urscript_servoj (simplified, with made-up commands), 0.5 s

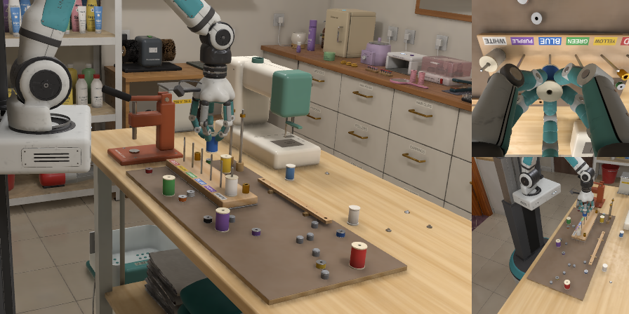R joints -14 10 123 0 47 -39, 471 104 964, 0 0 -100, 60 80 0, 24, tips 0 -20 147, 20 -6 146, 11 16 147, -13 17 147, -21 -7 147. Torso joints 653. Camera 179 -1447 1410, 21 93 -31, 98 -21 5
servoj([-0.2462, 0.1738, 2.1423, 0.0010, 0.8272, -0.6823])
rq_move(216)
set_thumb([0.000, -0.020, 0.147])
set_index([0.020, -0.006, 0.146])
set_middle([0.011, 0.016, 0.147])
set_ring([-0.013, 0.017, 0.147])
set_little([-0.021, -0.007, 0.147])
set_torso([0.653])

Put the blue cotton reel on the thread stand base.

servoj([-0.2542, 0.2080, 2.1342, -0.0181, 0.8199, -0.6612])
rq_move(239)
set_thumb([0.000, -0.008, 0.141])
set_index([0.006, -0.001, 0.139])
set_middle([-0.001, 0.002, 0.138])
set_ring([-0.001, 0.003, 0.138])
set_little([-0.005, -0.003, 0.139])
